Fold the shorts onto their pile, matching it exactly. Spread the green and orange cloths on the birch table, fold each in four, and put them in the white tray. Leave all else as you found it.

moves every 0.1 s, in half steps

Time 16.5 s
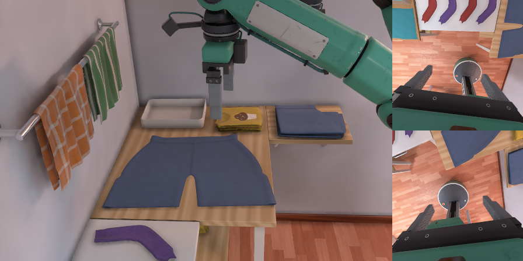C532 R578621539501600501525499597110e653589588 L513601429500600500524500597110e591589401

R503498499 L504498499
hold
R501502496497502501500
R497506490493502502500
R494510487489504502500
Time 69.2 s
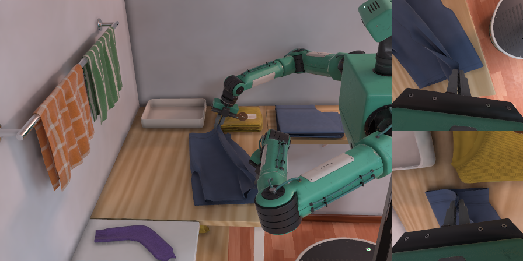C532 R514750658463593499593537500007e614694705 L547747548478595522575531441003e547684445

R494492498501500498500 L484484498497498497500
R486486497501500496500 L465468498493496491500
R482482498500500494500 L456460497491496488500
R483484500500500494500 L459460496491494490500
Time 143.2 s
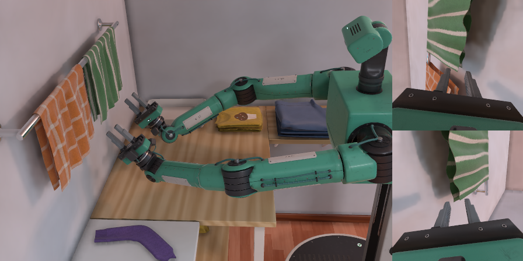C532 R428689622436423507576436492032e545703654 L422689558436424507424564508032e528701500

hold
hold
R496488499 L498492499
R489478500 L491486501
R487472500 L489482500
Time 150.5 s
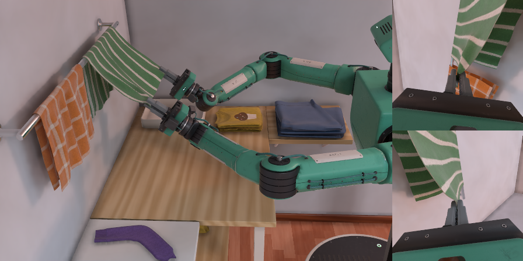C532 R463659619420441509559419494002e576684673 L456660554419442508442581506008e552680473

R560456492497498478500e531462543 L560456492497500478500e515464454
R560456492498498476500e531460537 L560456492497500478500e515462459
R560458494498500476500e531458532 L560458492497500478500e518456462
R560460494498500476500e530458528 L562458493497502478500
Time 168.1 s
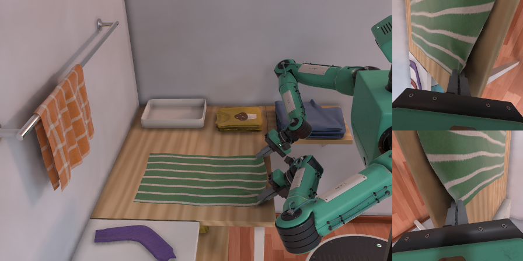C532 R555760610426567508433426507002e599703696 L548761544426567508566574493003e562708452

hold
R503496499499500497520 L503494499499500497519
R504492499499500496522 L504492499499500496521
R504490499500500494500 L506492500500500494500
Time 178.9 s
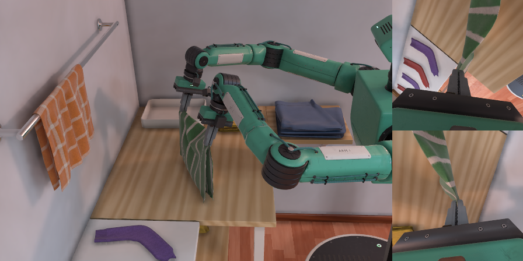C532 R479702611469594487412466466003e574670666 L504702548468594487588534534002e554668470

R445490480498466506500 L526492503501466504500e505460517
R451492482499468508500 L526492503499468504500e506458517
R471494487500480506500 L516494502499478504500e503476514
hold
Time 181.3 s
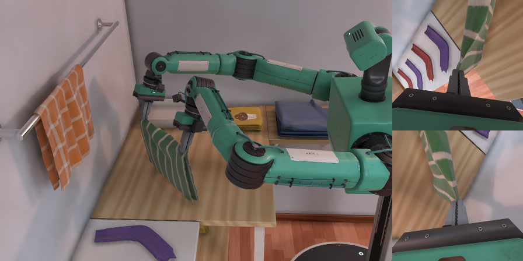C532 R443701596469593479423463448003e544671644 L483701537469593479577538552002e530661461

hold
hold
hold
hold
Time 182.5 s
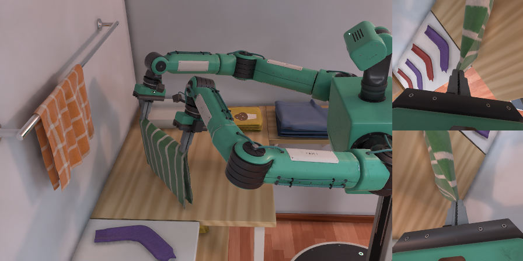C532 R444700596469593479423463448003e544671644 L483701538469593479577538552002e531661461

hold
hold
hold
hold
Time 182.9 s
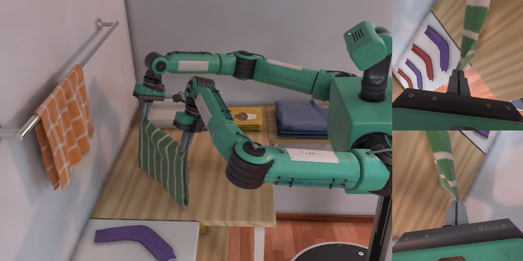C532 R444700596469593479423463448003e544671644 L483701538469593479577538552002e531661461

hold
hold
hold
hold
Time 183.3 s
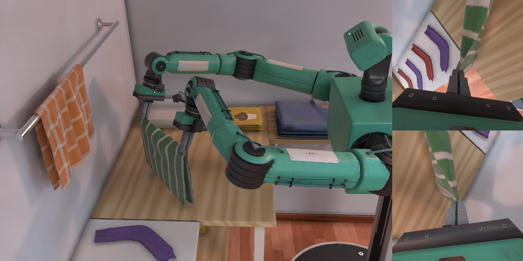C532 R444700596469593479423463448003e544671644 L483701538469593479577538552002e531661461

hold
hold
hold
hold
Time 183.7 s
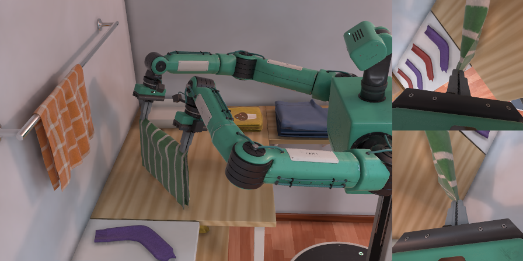C532 R444700596469593479423463448003e544671644 L483701538469593479577538552002e531661461

hold
hold
hold
hold
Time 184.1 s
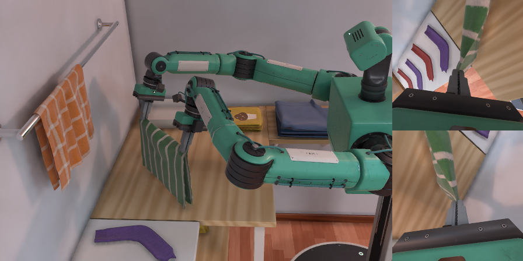C532 R444700596469593479423463448003e544671644 L483701538469593479577538552002e531661461

hold
hold
hold
hold
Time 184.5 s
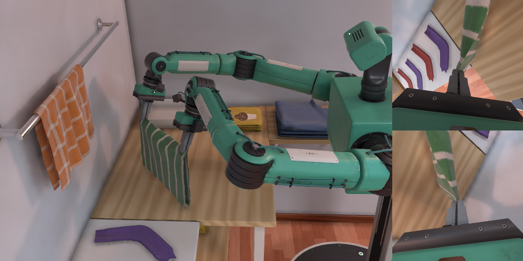C532 R444700596469593479423463448003e544671644 L483701538469593479577538552002e531661461

hold
hold
hold
hold
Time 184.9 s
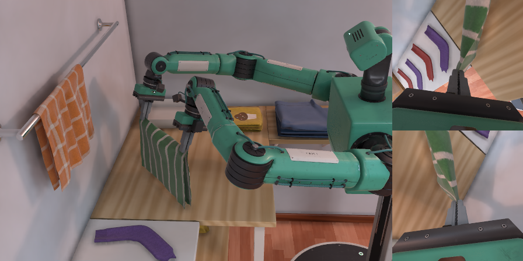C532 R444700596469593479423463448003e544671644 L483701538469593479577538552002e531661461

hold
hold
hold
hold
hold
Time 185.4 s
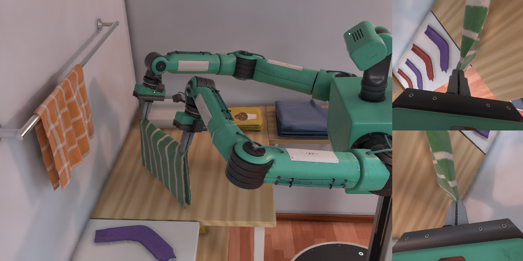C532 R444700596469593479423463448003e544671644 L483701538469593479577538552002e531661461

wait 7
R503510499499500502500 L503510499
R504522499 L503522499499500502500
R504528501499500504500 L502530501499500504500
R503526499 L502530501
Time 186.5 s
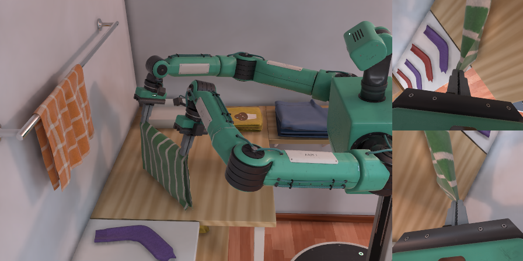C532 R444704596468592479424461449003e544673646 L483705538468592478576539552002e530663461

R503528499497500503500 L503528499499500502500
R504526499 L503526499497500501500
R514520507497500503500 L512522507497500503500
R524514515499498504500 L524516515498500506500
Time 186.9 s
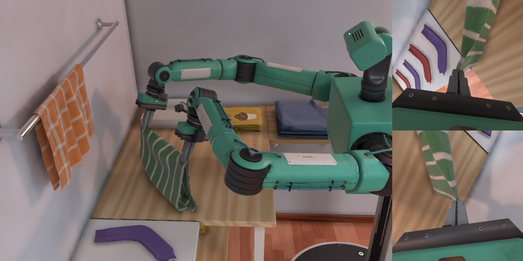C532 R445710596466591477424459449003e545677650 L484711538466591477576541551002e529665461

R530512522498498506500 L532510518498500506500
R532510518497500503500 L532510518497500503500
R528510517497500503500 L530512517497500503500
R528514517497500503500e521510535 L529514519499500504500e497496520
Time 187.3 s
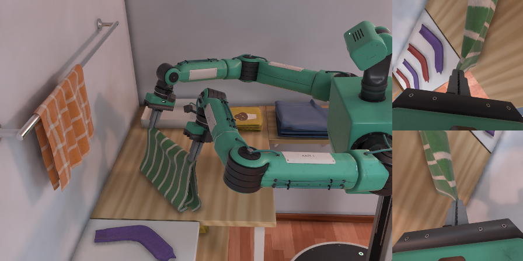C532 R450713601463590475426456450003e550680659 L490714542463590475575544550002e529666464

R533524521496500505500 L533524521498500506500e501480522
R538532524495500507500 L539534523495500507500e500480530
R542538526495500509500 L540540525495500507500e496498535
R540540525495500509500 L540540525495500507500
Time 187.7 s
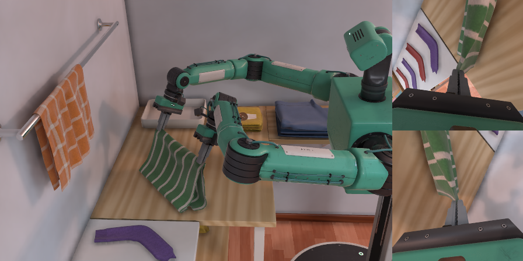C532 R458720606459587473428451451003e558685671 L497721547459587473572549549002e528663469

R538540524495500509500 L540542523495498509500
R539540523495500507500 L540540523495500509500
R542540524495500507500 L540540523495500507500e495508543
R540540523495498507500 L538540524495500507500e501488551
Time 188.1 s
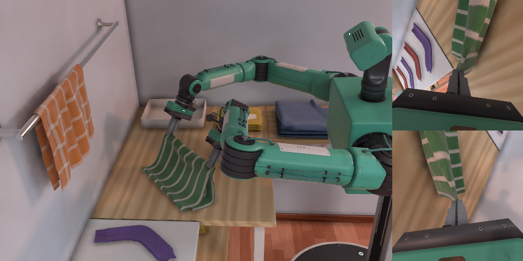C532 R466729611454583470431445454003e567691680 L505730552454584469569555547002e527666478

R539540523495498507500 L537538522495500507500e501488549
R535536521495500507500 L536536519495500507500
R532534518495500507500 L532536518495500507500
R532536518495500507500 L532536518495500507500
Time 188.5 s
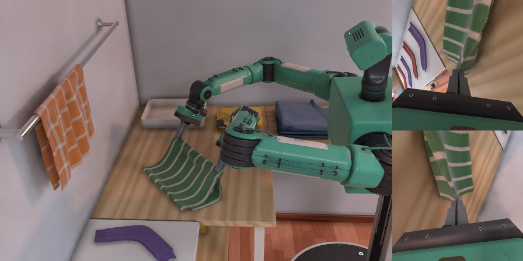C532 R473737616450580466434440455003e576695688 L512738557450580466566560545002e527665488

R531534520495500507500 L533536521496500505500
R533534521495500507500 L533536521498500506500e505504551
R534536519495500507500 L534536519497500508500e510488559
R534534519495500507500 L534534519495500507500e509500557
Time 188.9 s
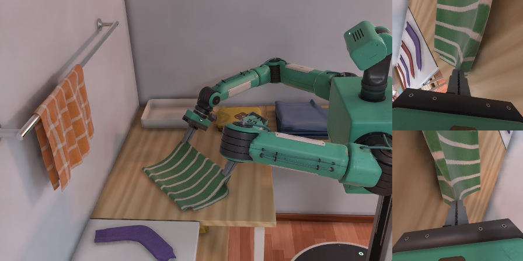C532 R480745620446576464437435457003e585699693 L519746562446576464563565543002e528666499

R531534520495500507500 L534534519496500505500e507518551
R532534518496500505500 L532534518496500505500
R526528516496500505500 L526528516496500505500
R523522513498500506500 L523524513498500506500
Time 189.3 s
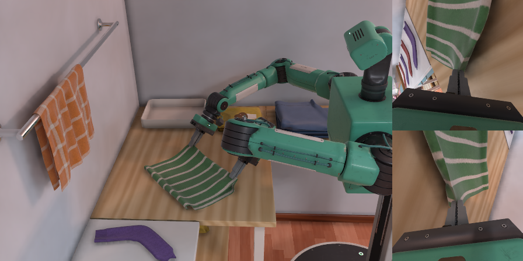C532 R486752625443573461439432460003e593702697 L525753566443573462561568541002e529670508

R521520512498500506500 L522520510498500506500
R522518510 L522520510
R522518510497500503500 L521520512497500503500
R519518511496500505500 L519518511497500503500
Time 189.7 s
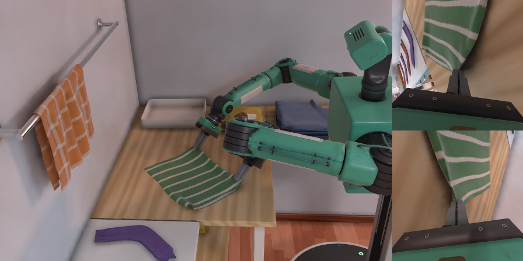C532 R490757627441571460441429461003e599703699 L529758569441571460559571539002e530674515

R519514511 L519514511499500504500
R520510509 L520510509
R518506509 L518508509
R516506508 L516506508
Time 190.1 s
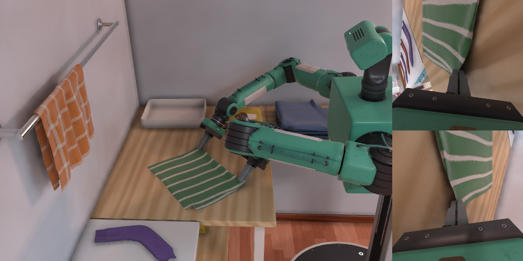C532 R494760630440569459442428462003e603703701 L533761571440569460558572539002e532677519

R511504504 L511504504
hold
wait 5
R501496498
hold
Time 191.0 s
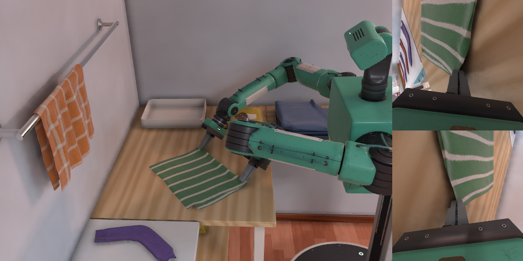C532 R495760631440569459442428461003e604703701 L535761572440570460558572539002e532678520

hold
hold
R501494498503500499520 L503494499501500498520
R501490498503500497522 L503490499501500496522
R503490497503500497500 L501490498503500497500
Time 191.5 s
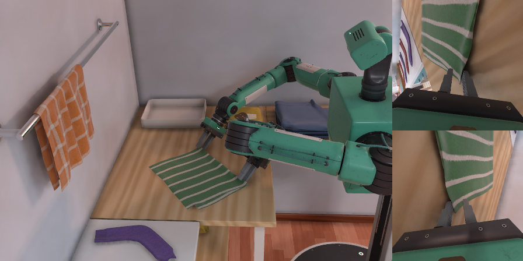C532 R495759630441571460441429460025e604702701 L534760572442571460559571539024e532677519

R506494500504500495500 L506494502504500495503
R511488504505500491500 L511490506505500491500
R516484508509500488500 L516486508509500488500
R520482509509500486500 L518484509511500487500
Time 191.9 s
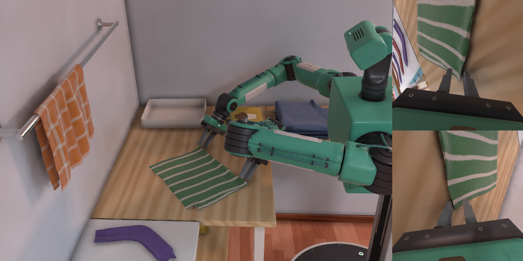C532 R497758632446576464437435457025e604701701 L537758574446576464563565543025e531677517

R520482509509500486503 L520484509509500486500
R519482511510500484500 L520484509510500484500
R518482509510500484500e488482498 L518482509510500484503e494494481
R508472501512500485500 L508472503512500485500
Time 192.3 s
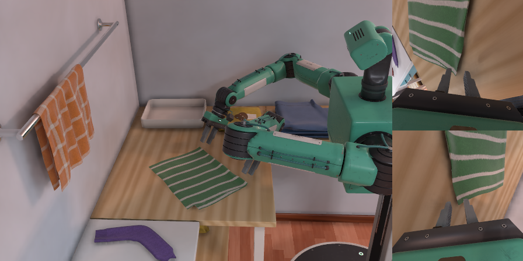C532 R501754634455584470430446453028e603698702 L540755576455584470570554547028e530676513

R499462496512500483500 L498462495512500485500
R493456491511500483500 L493460491512500483500
R491456490511500483503 L493460491511500483503
R493458491512500483500 L492458493511500483500
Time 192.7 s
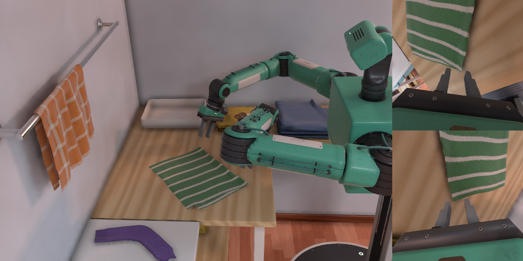C532 R499746633466591477424459449031e595694699 L539746575466591477576541551031e527674503

R489462490512500483500 L489460490511500483500
R463476478516502487500 L465476474510500484500
R436492466519504490500 L436492460509502486500
R422502457520504492500e399486433 L420502452509502486500
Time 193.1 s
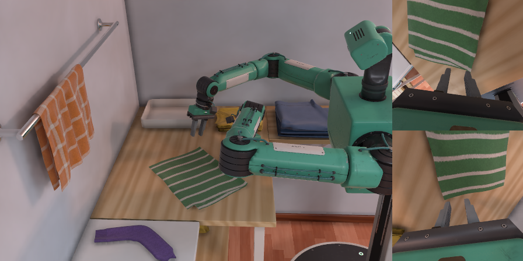C532 R489742628474596488420472447031e581692691 L529742569477596484580528553031e526674489

R420500456519506494500e403486427 L418500451509502486500e498510418
R423498459519506494500e411488423 L421498454509502488500
R425500460519506494500 L423498455509500488500
R423500459519506494500 L423500453509500488500
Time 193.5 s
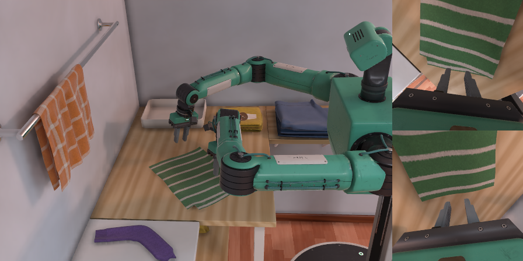C532 R472743620479598502417484447031e562689675 L512743560486599491583517554031e526677474

R421500459519504494500 L420500452509502488500
R421500459521504495500 L422500452509502488500
R421500459520506497500 L421498454509502488500
R423500459518506496500 L422498452509502488500e504516472
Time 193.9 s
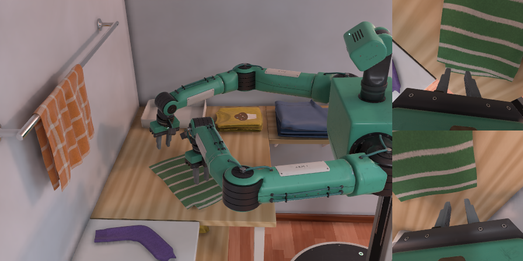C532 R455743611484597517414495449031e546687652 L494743550496600497585505553031e527681464

R429502461518504496500 L427498456509502488500e504512482
R456500475511502498500e465500402 L455498473
L484500490
hold
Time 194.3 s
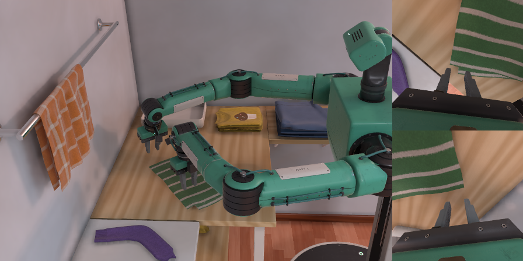C532 R447743607487596524413500450031e539686634 L486743545500600500585500553031e527681461

L506498502500500500500
hold
R501500498
hold
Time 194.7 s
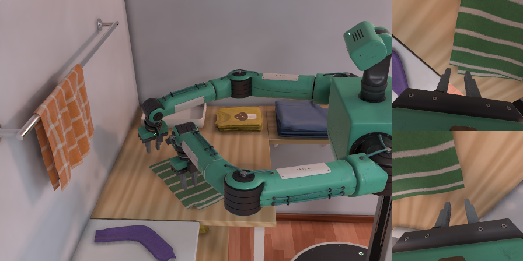C532 R447743607486596523414500450031e539686634 L486743545500600500585499553031e527682461

hold
L503498503
R504498501
R504498501
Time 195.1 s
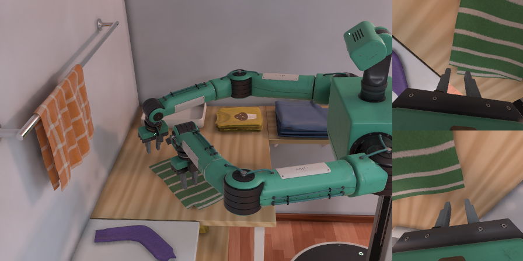C532 R447743607486596523414500450031e539686635 L486743545500600500585500553031e527682461

hold
hold
R502516501498498499500 L501518498500500500497
R499536502497496497503 L499538496501502498500
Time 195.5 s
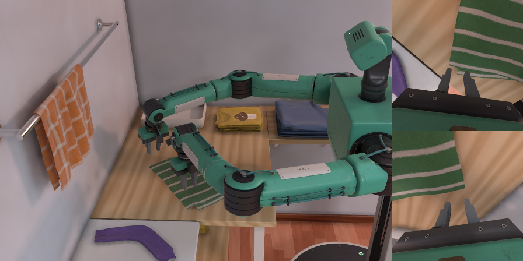C532 R447746608487596523414500449032e539687635 L486746545500600500585499553028e527682461

R497550503495494496500 L498552495
R497546501494494498500 L498550495501502498497
R500546500494494498500 L499548496503502499500
R499542502494494498500 L499546496503502499500
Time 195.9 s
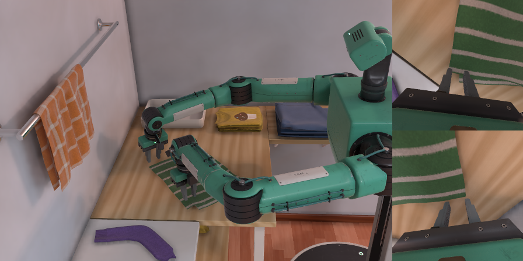C532 R446756608488598518416500445034e539693633 L485757544502600501586497551025e527689461

R500536500 L499540496
R503526499 L501530498
R503522499 L502522501
R504520501 L503520499
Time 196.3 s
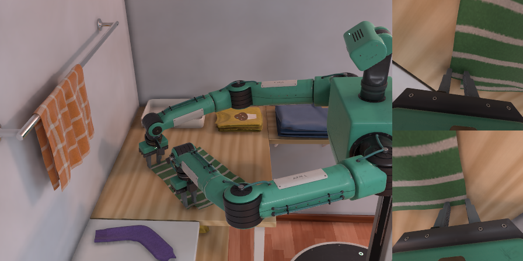C532 R446762608488598517417500444034e539697632 L485763544502600502586497551025e527693461

R503512499 L503514499
hold
hold
hold
L502496501
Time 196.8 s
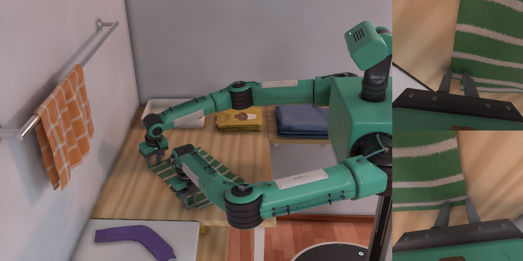C532 R446763608488598517417500444033e539697631 L485764544502600502586497551025e527694461

L500488500498500499493
L497488497
L493494495
L495502496
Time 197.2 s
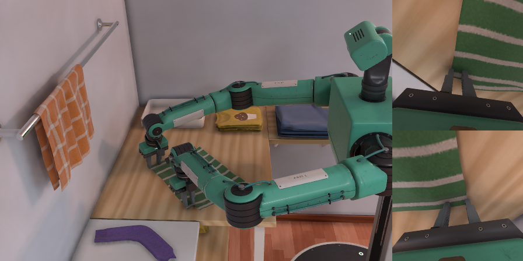C532 R446763608488598517417500444033e539697631 L484763543503600501586497551018e527693461

L498508499
L500510500
L503508499
L503506499
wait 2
